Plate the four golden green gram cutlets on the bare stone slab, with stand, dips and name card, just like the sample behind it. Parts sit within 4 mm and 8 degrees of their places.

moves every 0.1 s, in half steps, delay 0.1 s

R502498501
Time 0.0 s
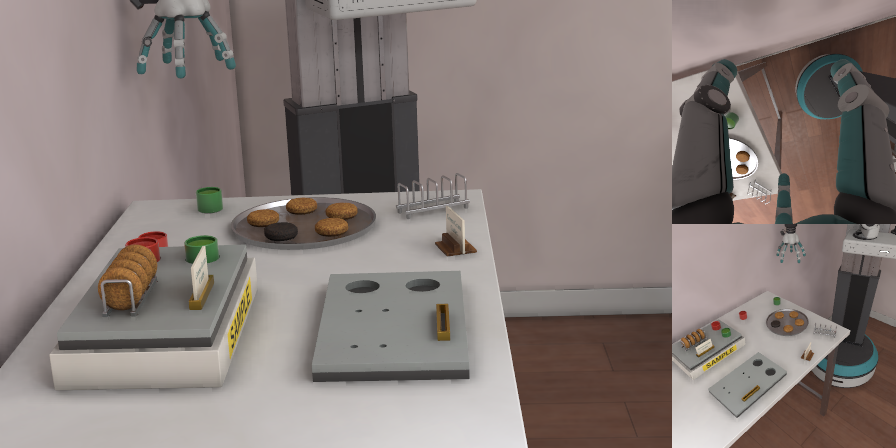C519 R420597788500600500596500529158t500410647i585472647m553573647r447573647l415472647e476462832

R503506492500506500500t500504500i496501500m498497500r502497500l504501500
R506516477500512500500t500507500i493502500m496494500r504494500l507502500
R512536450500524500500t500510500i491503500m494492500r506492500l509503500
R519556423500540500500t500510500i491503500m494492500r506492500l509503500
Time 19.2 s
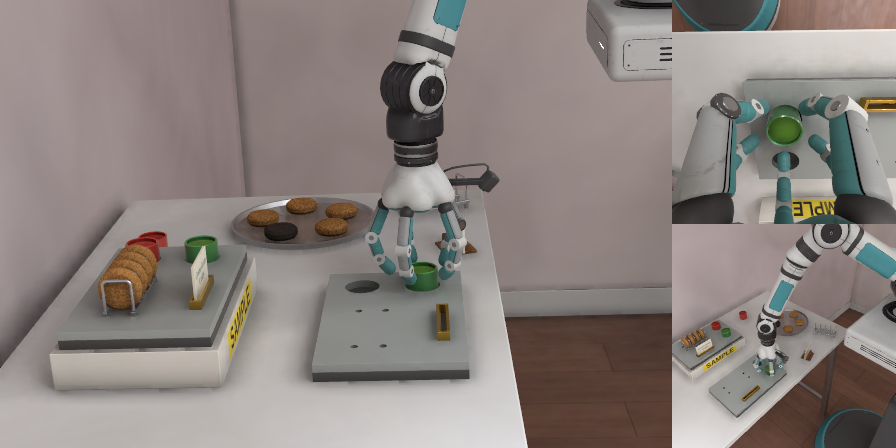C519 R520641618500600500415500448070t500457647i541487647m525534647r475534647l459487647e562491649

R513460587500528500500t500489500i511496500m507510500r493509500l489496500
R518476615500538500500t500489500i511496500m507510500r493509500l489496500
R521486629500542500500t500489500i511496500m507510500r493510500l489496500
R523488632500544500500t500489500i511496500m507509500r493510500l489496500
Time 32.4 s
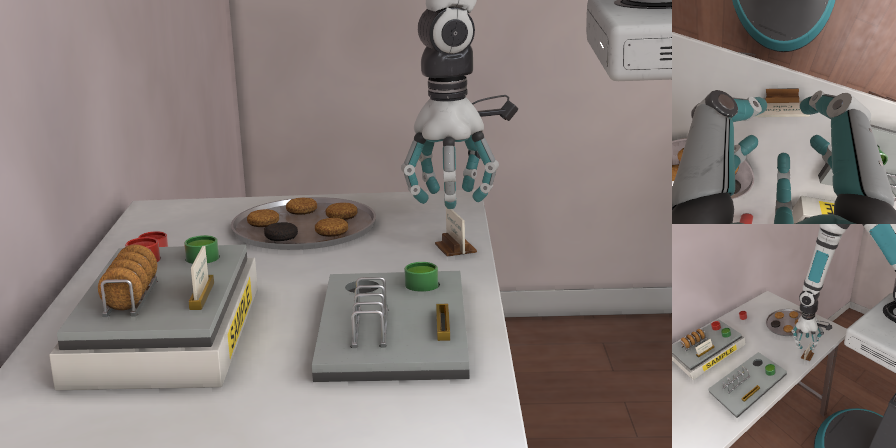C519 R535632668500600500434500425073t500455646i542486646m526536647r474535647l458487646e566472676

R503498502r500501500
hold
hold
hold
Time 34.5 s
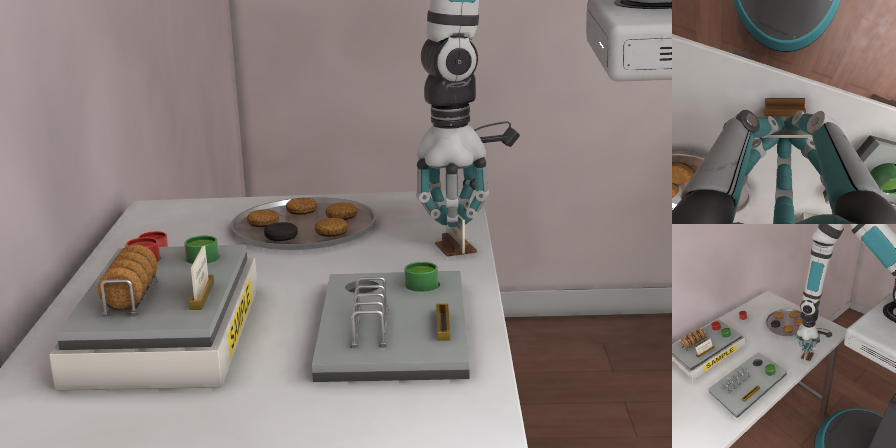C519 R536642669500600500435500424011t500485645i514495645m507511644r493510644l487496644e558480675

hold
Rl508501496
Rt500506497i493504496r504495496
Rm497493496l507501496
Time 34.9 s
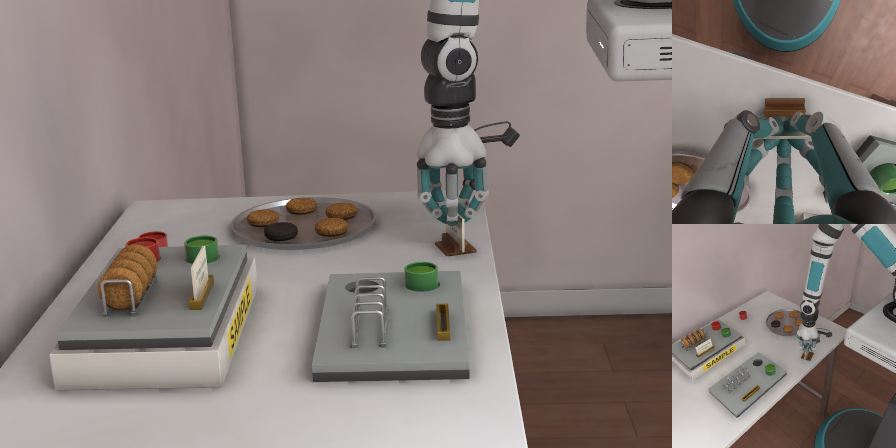C519 R536642669500600500435500424007t500486644i512495644m506510644r494508643l488497644e558480675

Rt500505498r503495497l507500497
Ri494504496m497494497r503496497
Rm498494497l506500497
R502496501t500504498i496504498m499495498r502497499l505499498
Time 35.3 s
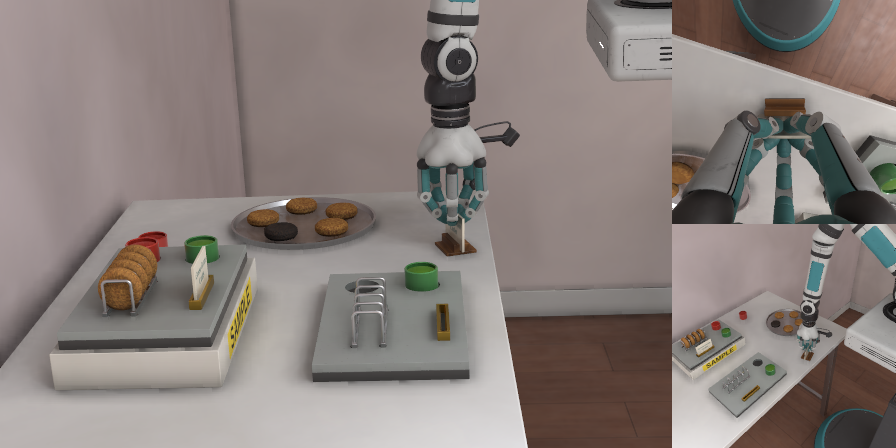C519 R536642669500600500435500424008t500486645i512495644m506510644r494508643l488497644e558480675

R502486501t500503498i497504498m499496498r501498499l504499498
R502470501t500503499i498504499m500497499r501499499l503498499
R502450497t500502499i498503499r501499500l502498500
R500436486498502499500i499503499m501498500
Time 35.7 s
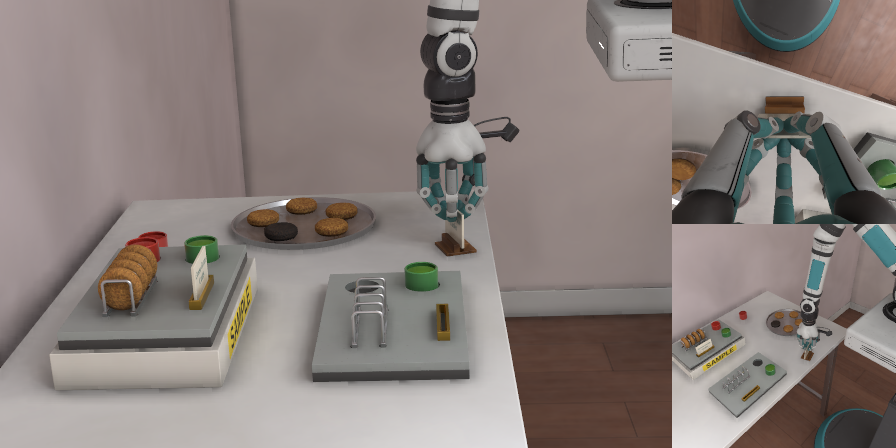C519 R536639669500600500435500424009t500486645i513495645m507510645r494509644l488497644e561478675

R496444456498504499500t500502499r500500501l501498500
R491462428498506499500t500501499i500503499m502499500r499501500l500497500
R487478403496510499500i501502500l499497501
R485486388496512499500t499500500m502500501r499502501
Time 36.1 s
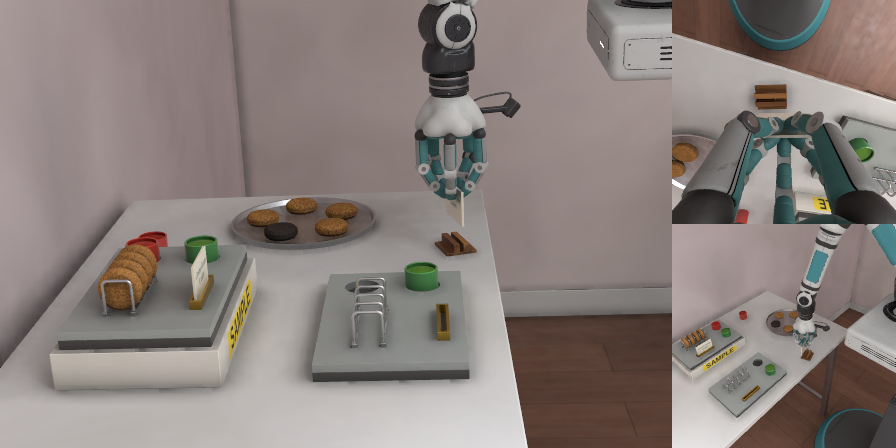C519 R535628660500600500433500426010t500485646i514495645m507511645r493509645l487497645e570471673

R486492383496512499500t500501500i500502500m502499500r500501500l501498500
R486492383494512498500t500503499i498503499m500497499r501498499l503499499
R486492383493512500500t500503499r501498499
R486492383494512501500t500502499m501497499
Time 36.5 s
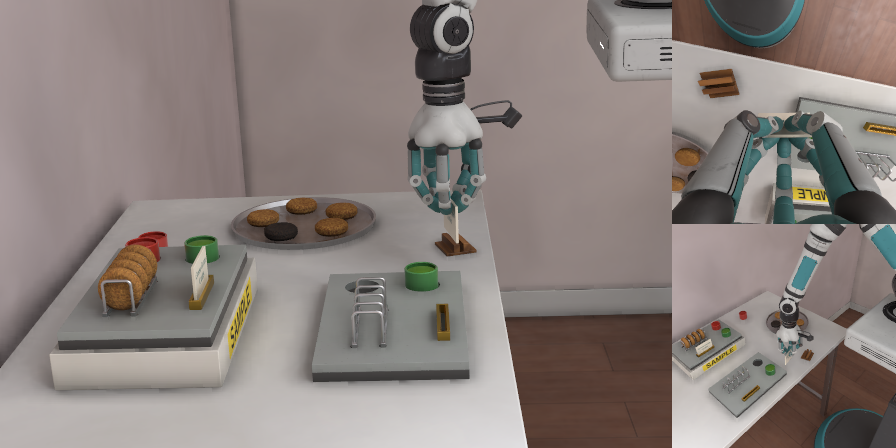C519 R531626634501600497426498432012t500485646i515495646m508511646r493510645l487496646e571474661

R486494383494512501500i499502499m501498499r500500501l501498499
R486498383493512500500t500501500i500502500m501499500l500498500
R486502383493512500500i500501500r499501500
R486508386496510499500t500501500m502500501r499501500l500498501
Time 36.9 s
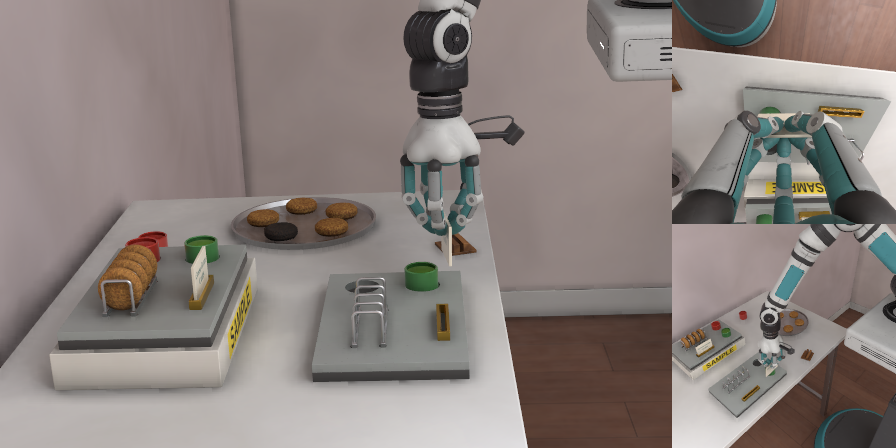C519 R527626608500600494420496440012t500485646i515495646m508511645r493510646l487496645e572479650

R487514396496510499500t500500499i500501500
R489520414494508501500l500499500
R494520445496506502500m501500500
R498514474i500501500
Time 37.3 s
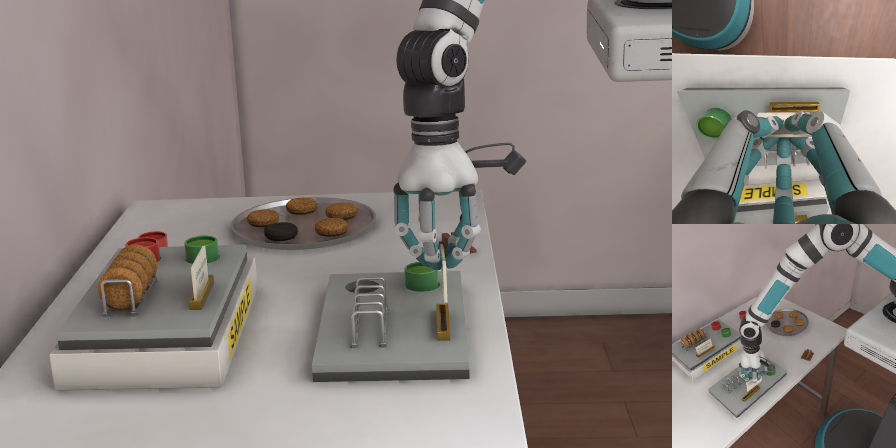C519 R524629586500600491416495446013t500484646i515495646m508512646r492511646l486496646e571489640

R500506493t500502499i498502498m500497498r501499499l502499499
R502500501497500501500t500504499i496502498m499496498r502497499l504500499
Ri495502498m498495498r503497498l504500498
Ri495503498m498495498r503496498l505500498
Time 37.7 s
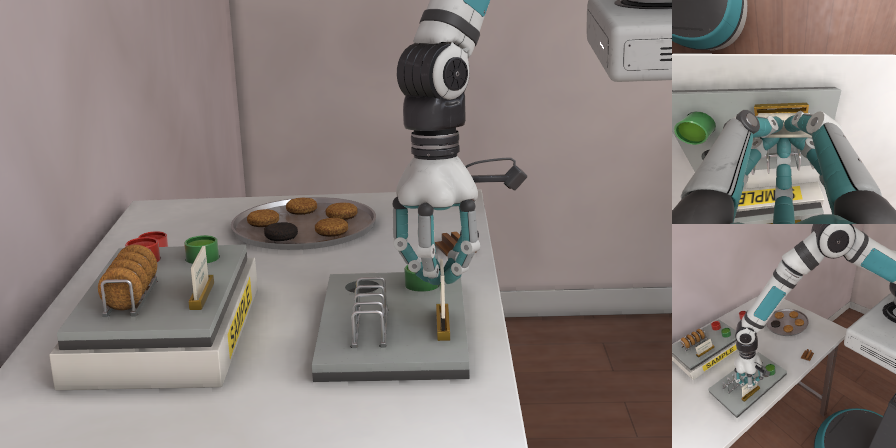C519 R523631582499600490416494447012t500485646i514495646m508511645r492510645l487496646e570492638

R502498501i497502499m499497499r501499499l503499499
R502500501t500502499i499502499m500498499l502499499
R502502501499500497500t500501500m501499500r499501501l501499500
R502504501i500501500
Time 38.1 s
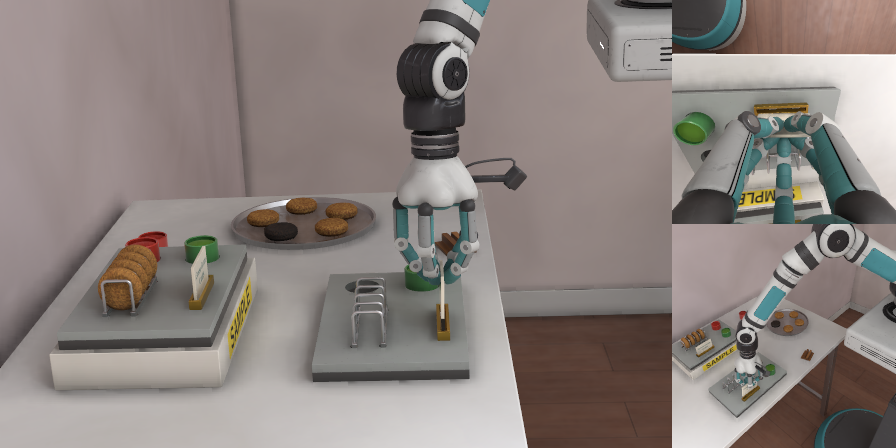C519 R523632582499599490416494447011t500485646i514495646m507511646r493509645l487496646e570492638

R501508503m501499500r499501501l500498500
R501510503t500501499i500501500
R503508502t500500499r499501500
R503506502503500499500m501500500
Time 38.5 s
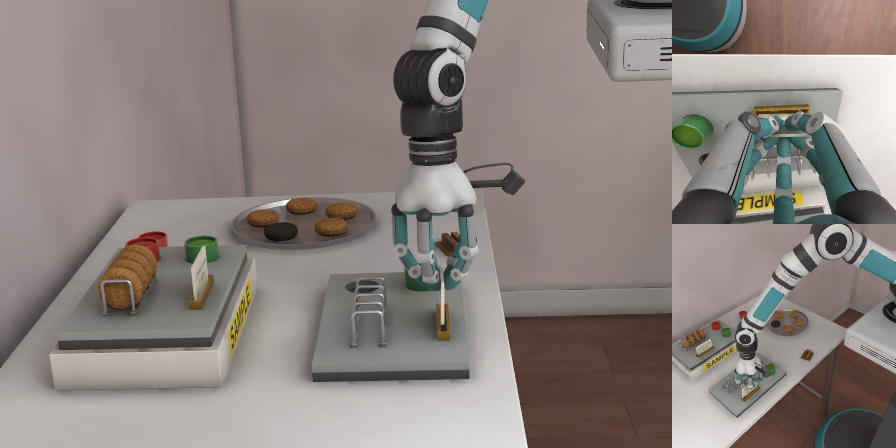C519 R523634582501599490415495447012t500485647i515495646m508512646r492510646l486496646e569494637

R502506504507500500500l500499500
R503510499513500499500t500501500
R503510495516500499500m501499500
R501510496512500501500t500502500i499501499m501498500r501499500l501499500
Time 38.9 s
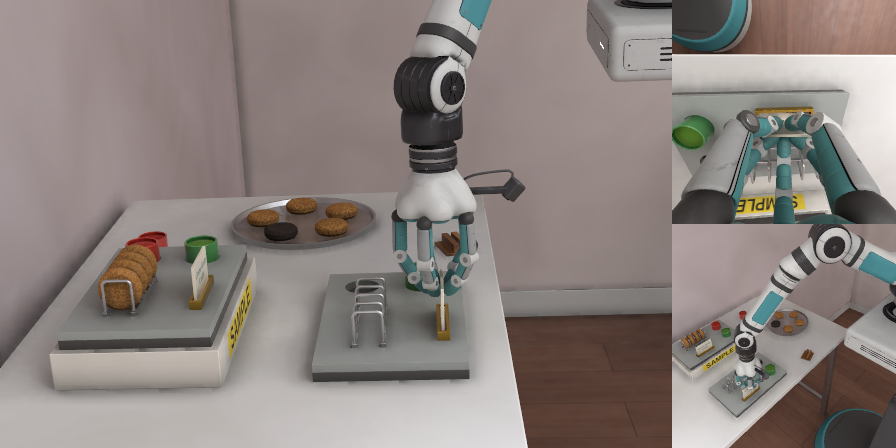C519 R523636582501600495415498447013t500484646i515495646m508512646r492511646l486496646e569497635

R501506498t500501500l500499500
R503502499503500499500r500500501
Ri500501500m501500500r500501500
R502500501500500500500
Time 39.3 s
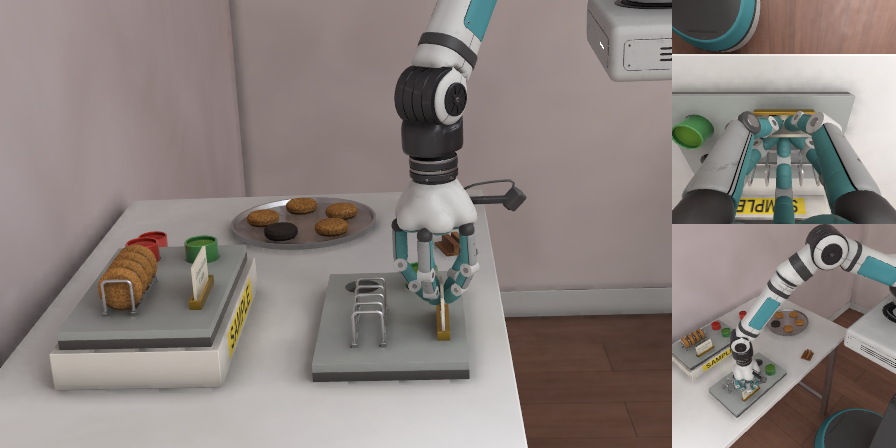C519 R523637581501600501415501447012t500484647i515495646m508511646r492511646l486496646e569500633

hold
Ri500501500
hold
Rt500499500i500500499m501500500l499500500
Ri501500500m500501500r499500500
Rt500499500m501501500r499501500l499499500
Rt500498500i502500500m501502500r499502500l498499500
Rt500497500i504499500m503503500r498503500l497498500
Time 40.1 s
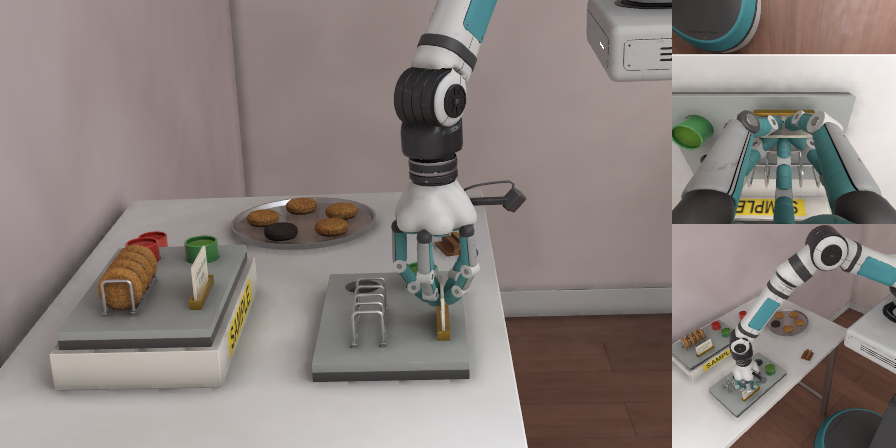C519 R523638581501600501415502447015t500483647i516494646m508513646r491512646l485496646e569500633

Rt500493500i507498500m505506500r495506500l493497500
Rt500492500i508497501m506507501r494508501l492497501
Ri506498501
hold
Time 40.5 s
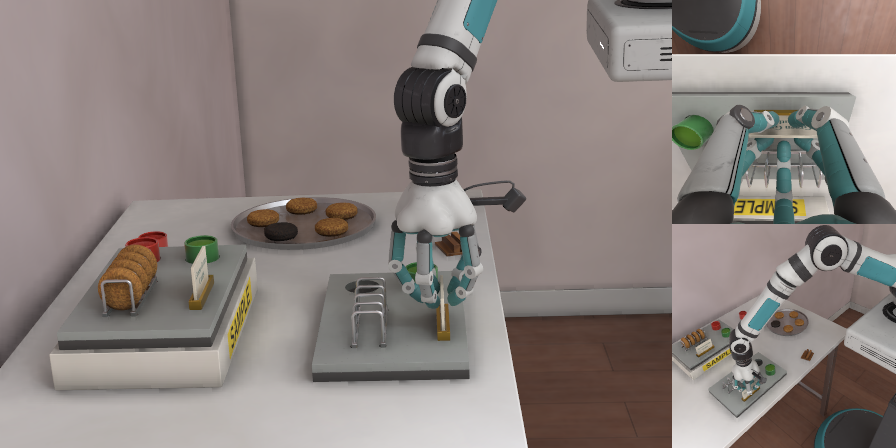C519 R523638581501600501415502447031t500475647i523492646m513519646r487518646l478493646e569500633

Rl498499500
Rm501501500
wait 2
R503484502
R503466502
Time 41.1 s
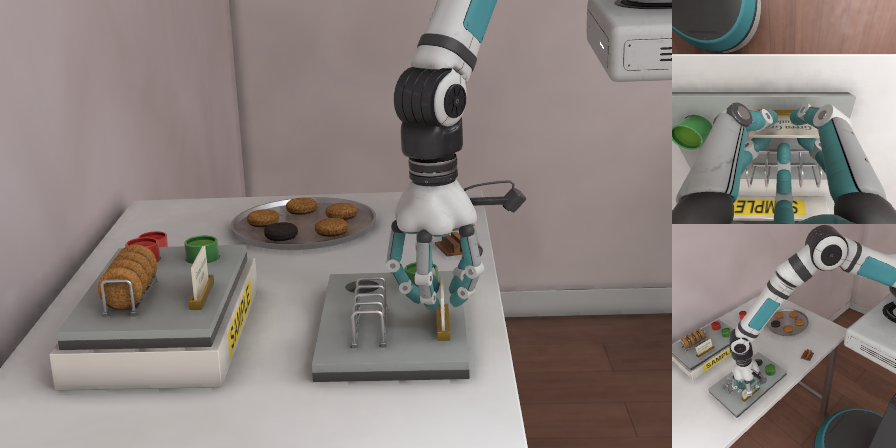C519 R523638581501600501415502447036t500474647i525492647m515521647r485521647l476492646e569500633

R503444502499500502500
R503432502
R502440501499500502500
R502458501
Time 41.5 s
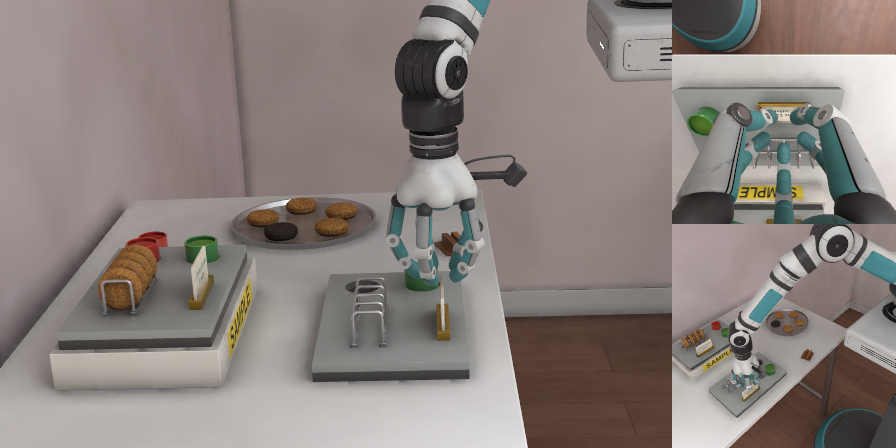C519 R523628581501600500415501447036t500474647i525492647m515521647r485521647l475492646e572493636

R502478501
hold
hold
hold
B504506500
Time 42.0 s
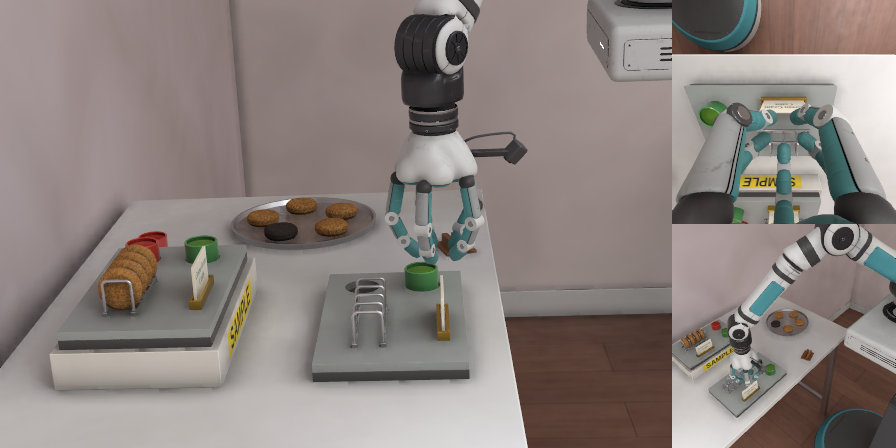C519 R523622581500600500415500447036t500474647i525492647m515521647r485521647l475492646e573490637

B510516500
R498500499 B517528500
B524538500
B529546500
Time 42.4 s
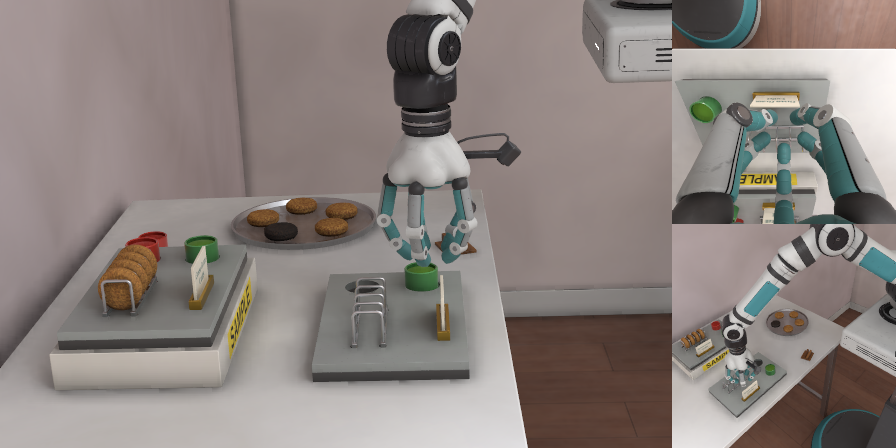C519 R519622576500600500415500447036t500474647i525492647m515521647r485521647l475492646e568490631

B532551500
B533553499
B533553499
B531549500
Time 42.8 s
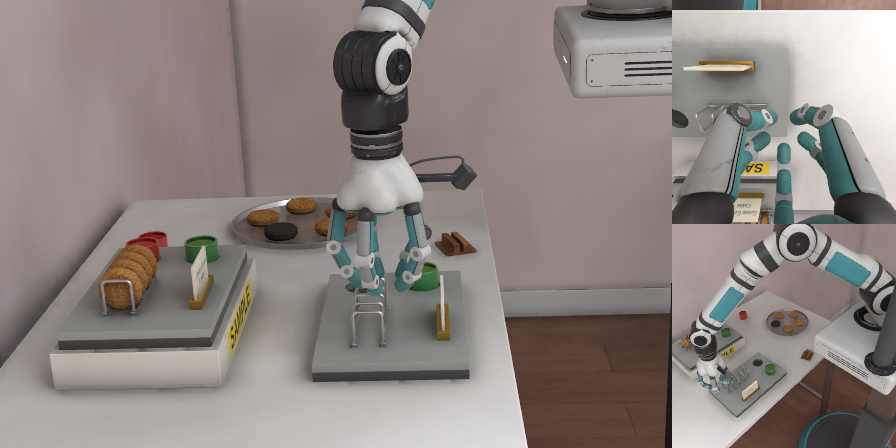C519 R503622555500600500415500447036t500474647i525492647m515521647r485521647l475492646e553490612

B527543500
B522535500
B516526500
B509515500
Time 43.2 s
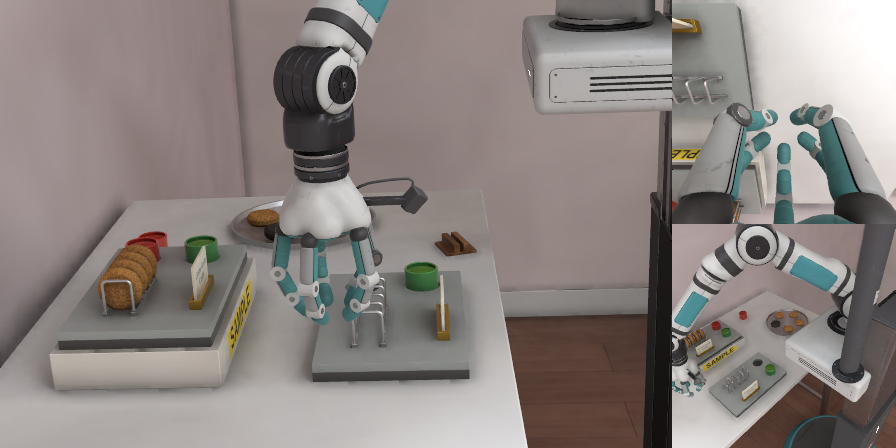C519 R489623538500600500415500447036t500474647i525492647m515521647r485521647l475492646e539490594

hold
hold
hold
hold
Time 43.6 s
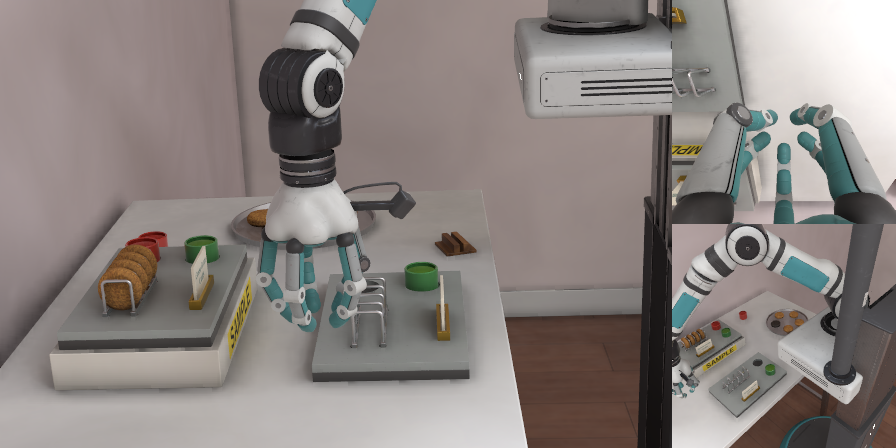C519 R487622535500600500415500447036t500474647i525492647m515521647r485521647l475492646e537489591

hold
hold
hold
hold
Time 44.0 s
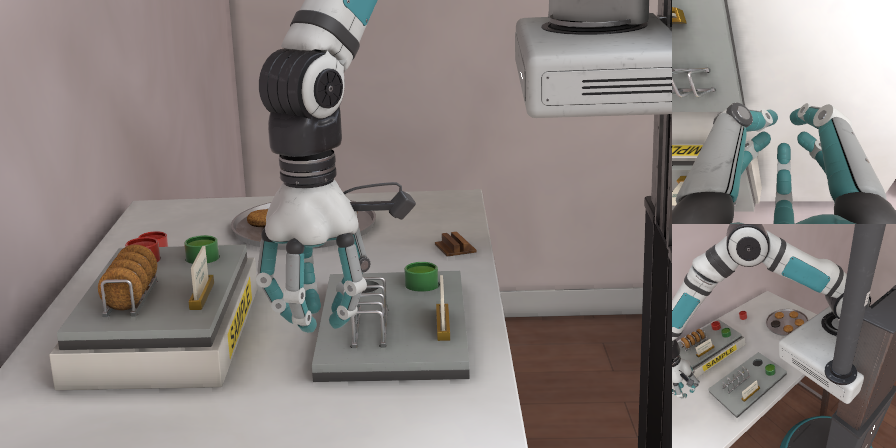C519 R486622534500600500415500447036t500474647i525492647m515521647r485521647l475492646e536490591

R495494518t500499500i501500500m501501500r499501500l499499500
R483490539t500496500i505499500m503504500r497504500l495498500
R468484570t500492500i508498500m505506500r495507500l492497500
R456480596t500490500i510497500m506508500r494509500l490497500
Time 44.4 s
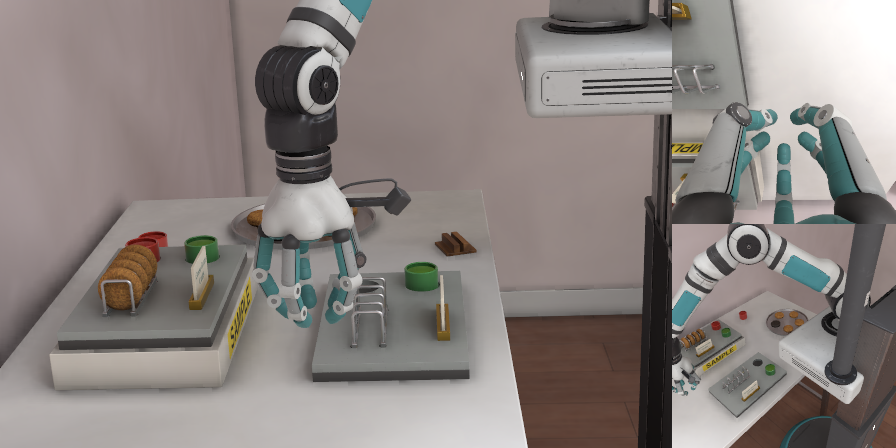C519 R485622538500600500415500447039t500472647i526491647m516522647r484522647l474491646e536489593

R448478610t500489500i511496500m507509500r493509500l489497500
R445476615t500489500i511496500m507510500r493509500l489497500
R445478618t500489500i511496500m507510500r493509500l489496500
R445480618t500490500i511497500m507509500r494509500l489496500
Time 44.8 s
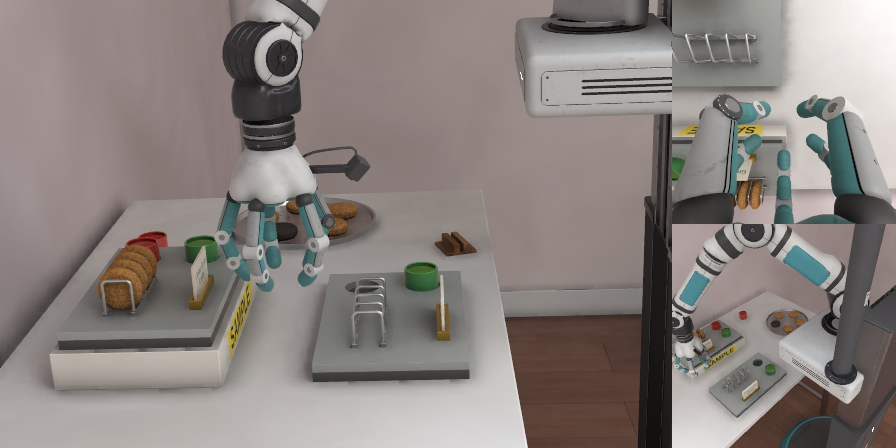C519 R474617560500600499415500447064t500459647i538488647m523532647r476532647l462488646e531483604

R445486618
R444492619
R444496619
R443498618t500499500r499501500
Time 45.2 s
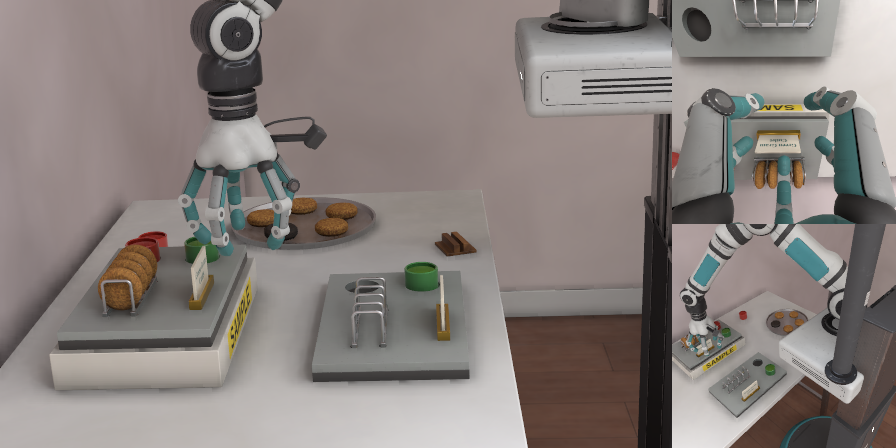C519 R461615586501600499415500447084t500450647i548485647m530541647r471540647l452484646e526480617

R444500617
R445502618
R445508618
R445516618
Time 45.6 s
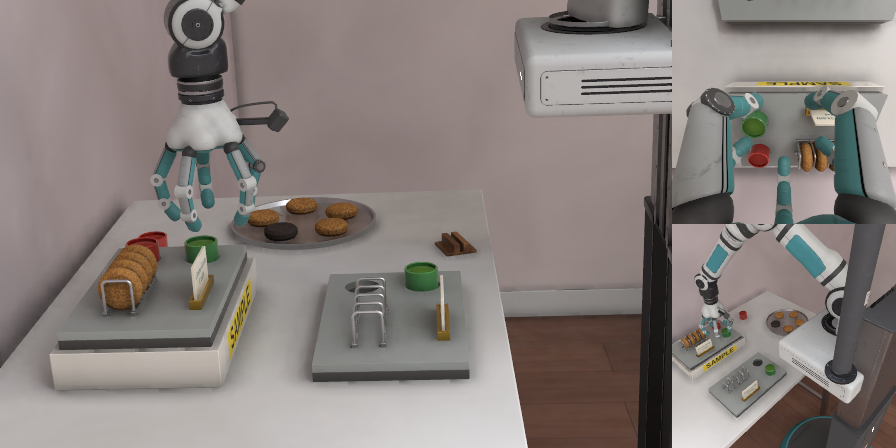C519 R449615611501600499415500447086t500449647i549485647m530541647r470541647l451484646e520482629

R444522617
R445524615
R446528613
R446532613
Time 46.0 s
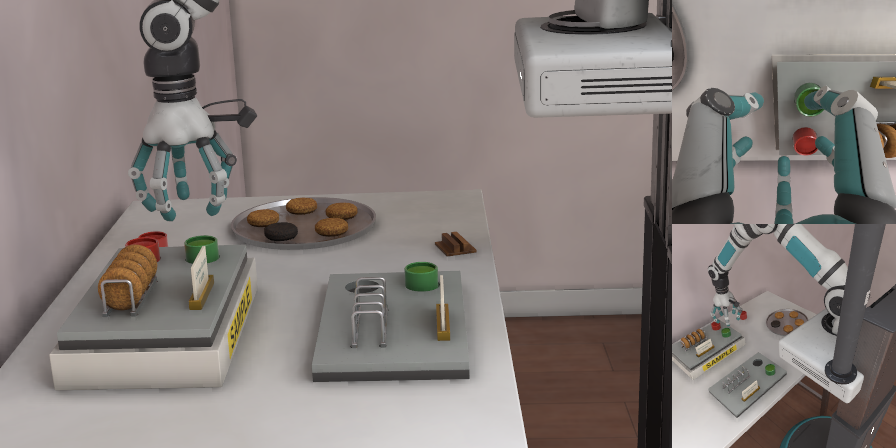C519 R436620636501600499415500447086t500449647i549485647m530541647r470541647l451484646e512490641

R446538613
R448542610
R452544605
R455542597501500503500
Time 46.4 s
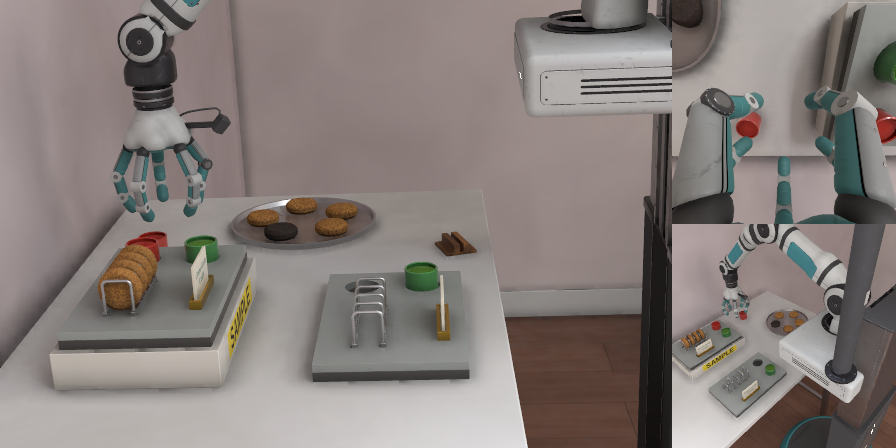C519 R424628660501600499415501447086t500449647i549485647m530541647r470541647l451484646e505504653

R466532574
R480518547
R492506522
hold
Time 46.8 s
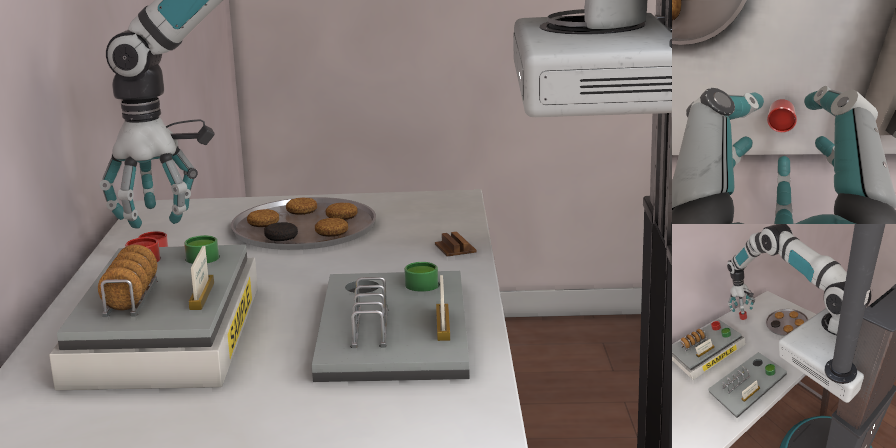C519 R416636676500600499415500447086t500449647i549485647m530541647r470541647l451484646e501517661

hold
hold
hold
hold
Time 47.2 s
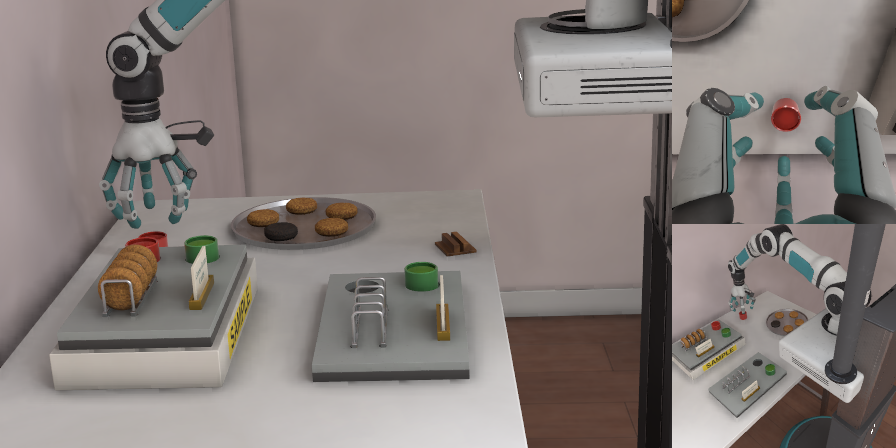C519 R416636677500600500415500447086t500449647i549485647m530541647r470541647l451484646e501518661

hold
R503498499
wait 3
R500506500t500504500i496501500m498497500r502497500l503501500
R498516499t500507500i493502500m496494500r504494500l506502500
R497528498t500510500i490503500m494492500r506492500l509503500
R497536498t500511500i489503500m493491500r507491500l511504500
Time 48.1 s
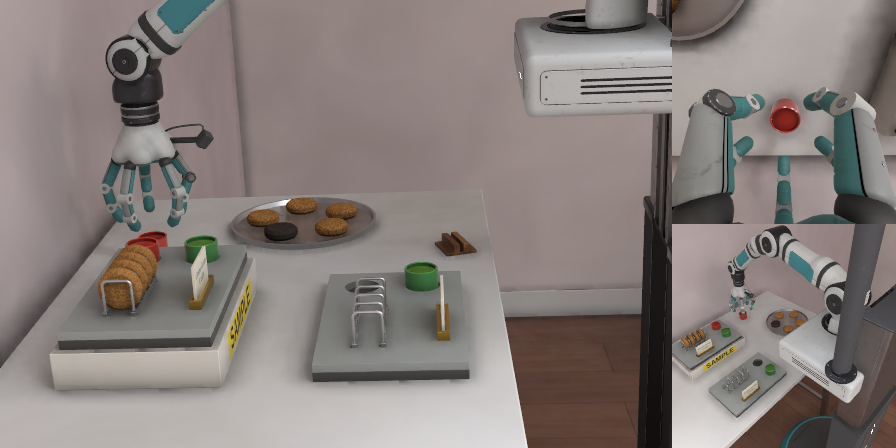C519 R416638677500600500415500447080t500452647i546485647m529539647r472539647l454485646e500520661

R500542500t500511500i489503500m493491500r507491500l511504500
R502538501t500511500i489504500m493490500r507490500l511504500
R502528501t500511500i489504500m493490500r507490500l511503500
R503518499t500506500i494502500m497495500r503495500l506502501
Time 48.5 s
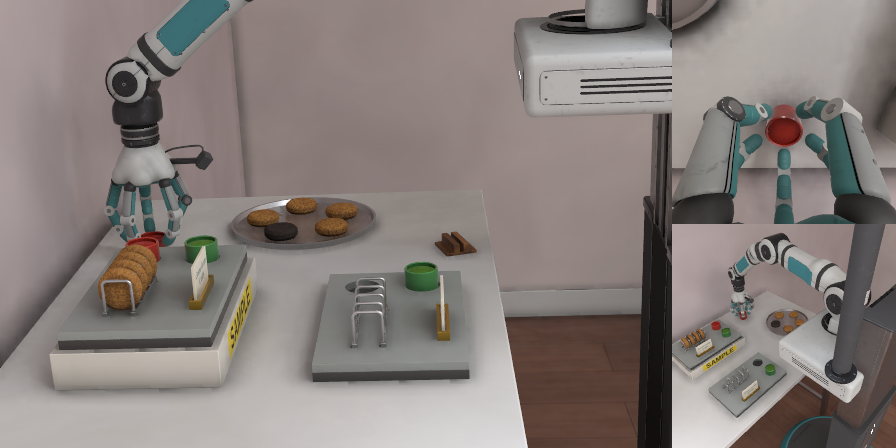C519 R415646677500600500415500447053t500466647i533489647m521528647r480528647l466489646e499527661

Rt500501499i495502499m497496499r503496499l505501500
Rt500504498i495501498m497496498r503496498l503501499
Rt500509496i489504495m493491495r507491495l509503495
Rt500514495i484506493m490487493r510486493l515505493
